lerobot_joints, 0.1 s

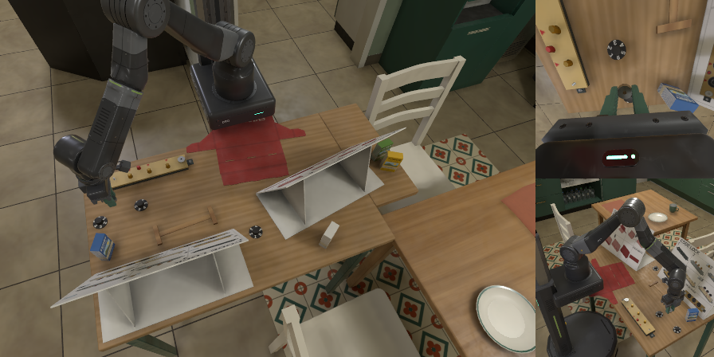R joints 51 56 73 0 51 -139, 376 -489 903, 0 0 -100, 100 -3 0, 23. Torso joints 528. Base. Camera 967 -253 1770, -49 23 -84, 36 93 4
{"j1.pos": 50.8, "j2.pos": 55.8, "j3.pos": 73.0, "j4.pos": 0.3, "j5.pos": 51.2, "j6.pos": -139.1, "grip.pos": 21, "t1.pos": 528.2, "forward.pos": 0.0, "left.pos": 0.0, "turn_left.pos": 0.0}

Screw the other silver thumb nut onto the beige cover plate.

{"j1.pos": 55.0, "j2.pos": 54.9, "j3.pos": 78.5, "j4.pos": -0.3, "j5.pos": 46.5, "j6.pos": -149.4, "grip.pos": 0, "t1.pos": 528.2, "forward.pos": 0.0, "left.pos": 0.0, "turn_left.pos": 0.0}
